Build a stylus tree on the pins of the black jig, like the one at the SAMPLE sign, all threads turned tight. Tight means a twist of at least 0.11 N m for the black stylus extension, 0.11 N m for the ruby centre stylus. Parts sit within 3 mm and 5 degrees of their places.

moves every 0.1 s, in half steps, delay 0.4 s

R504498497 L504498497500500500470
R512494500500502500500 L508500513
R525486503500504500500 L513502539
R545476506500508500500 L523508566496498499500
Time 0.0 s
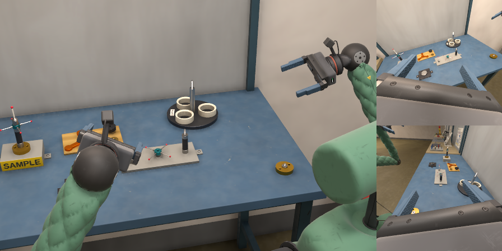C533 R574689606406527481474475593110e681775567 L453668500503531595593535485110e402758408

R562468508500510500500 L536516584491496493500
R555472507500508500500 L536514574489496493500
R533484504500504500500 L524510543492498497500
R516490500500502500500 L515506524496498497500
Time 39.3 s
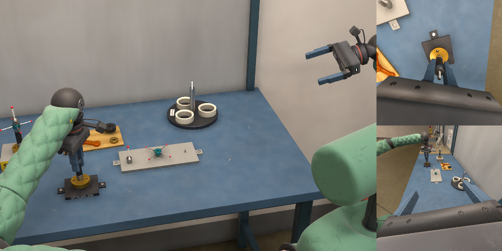C533 R592680609404528492484474595110e693770566 L414730553501600500453500412019e393698430

L502498500500564500500
L502498500500530500500
hold
hold
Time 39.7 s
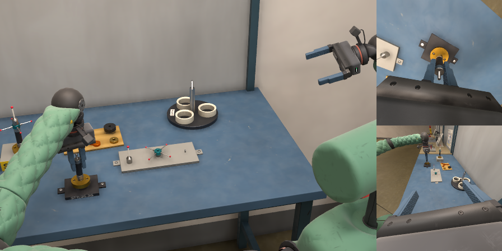C533 R592680609404528492484474595110e693770566 L414730553500600500404500471019e393698430

L502498500500492502510
L502498498500480502509
L502496498500460500500
L502494498500440500500
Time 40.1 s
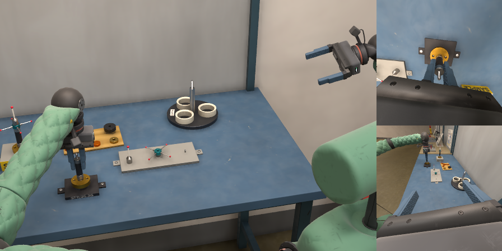C533 R592680609404528492484474595110e693770566 L414730553501600500400501492019e393698431

L504496497500416500500e502494512
L504496499500400500500
L502494500500394500500
L502496498500394500500
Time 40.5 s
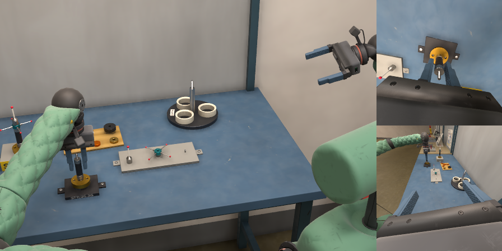C533 R592680609404528492484474595110e693770566 L414730553500600500405500470028e393699431

L502496498500394500500e501496510
L504496497500392502500
L504496499500394502500
L502498500500394500500
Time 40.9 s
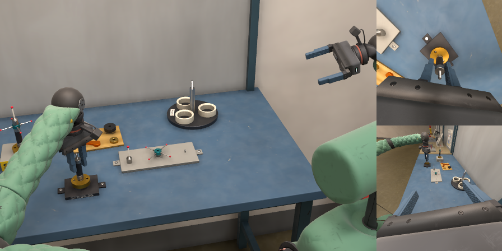C533 R592680609404528492484474595110e693770566 L414730553501600500450500413028e393698430

L502496500500392500500e501496510
L502496498500392500500
L504494497500394500500
L502496500500392500500e502494512
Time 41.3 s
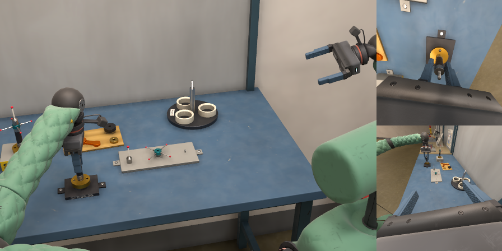C533 R592680609404528492484474595110e693770566 L414731553500600500529500404028e393698430

L502496500500392502500
L502496498500392502500
L504496497500392500500
L502496500500394500500e502496512
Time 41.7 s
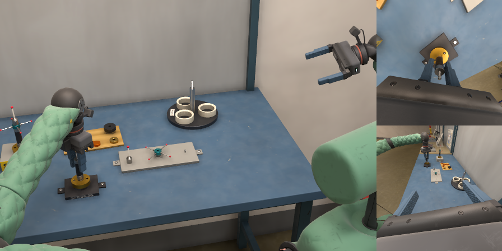C533 R592680609404528492484474595110e693770566 L414730553501600500589499455028e393697430

L502496500500394502500
L504496497500392502500
L504496497500394500500
L502496500500394500500e502492512
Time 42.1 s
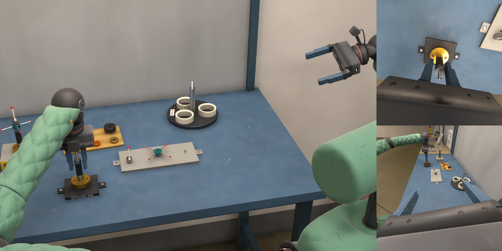C533 R592680609404528492484474595110e693770566 L414730553501600500594500535028e393696430

L502496500500394500500
L502496498500394500500
L502496498500406500500
L502496500500422500500
